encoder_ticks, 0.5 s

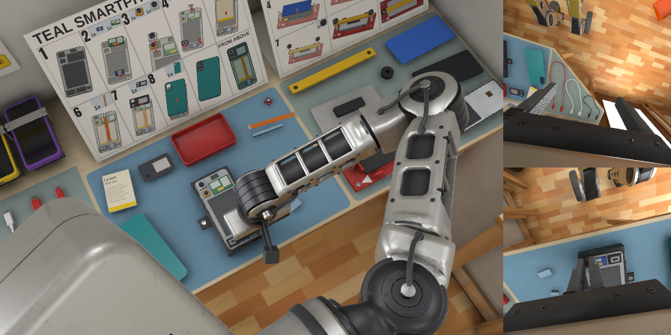R joints 81 54 -114 129 -115 70 -95, 298 -190 36, 0 0 -100, 7 100 0, 9. L joints -20 126 33 129 -58 75 -129, 319 248 288, 0 0 -100, 0 100 0, 110. Torso joints 438. Base. Camera 72 -38 981, 33 -21 -92, -54 -84 0
2966,2659,750,3512,734,2839,965,9,1820,3483,2421,3512,1385,2907,582,110,438,0,0,2048

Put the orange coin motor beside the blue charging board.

2975,2665,754,3522,743,2847,964,24,1820,3483,2421,3512,1385,2907,582,110,438,0,0,2048
